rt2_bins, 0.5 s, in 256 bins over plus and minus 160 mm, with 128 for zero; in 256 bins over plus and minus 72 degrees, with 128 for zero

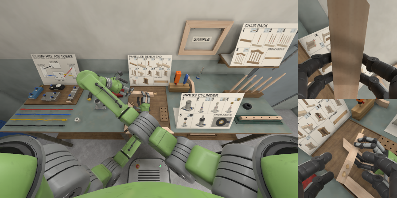R 543 140 302, 50 -47 -73, -76 -65 -10, 48, tips 19 -32 147, 18 32 146, -18 32 146, -18 -32 146. L 592 51 165, 98 13 15, -6 -53 84, 37, tips 18 25 146, 18 -27 146, -18 -28 146, -18 25 145. Base. Head 0 54. Camera 107 3 780, 58 0 -81, 0 -100 0

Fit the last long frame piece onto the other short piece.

0 105 59 182 130 127 125 157 128 128 128 128 128 128 128 128 128 128 128 128 122 175 134 100 160 120 211 128 128 128 128 128 128 128 128 128 128 128 128 128 128 128 128 128
